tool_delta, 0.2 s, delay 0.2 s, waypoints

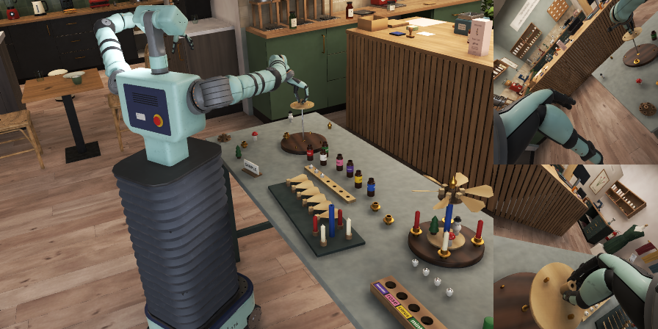R 189 702 1982, 4 100 -3, 88 -5 -48, 9, tips 12 25 104, 18 49 105, 3 45 104. L -363 475 2242, 0 100 0, -89 0 -46, 81, tips 13 10 103, 18 -89 104, 3 -90 105. Base. Camera 928, -4 45 89, 100 10 0

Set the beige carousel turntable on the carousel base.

R499499509500516501491t502511497i499491497m500500501 L500500500500500500500 B500500500
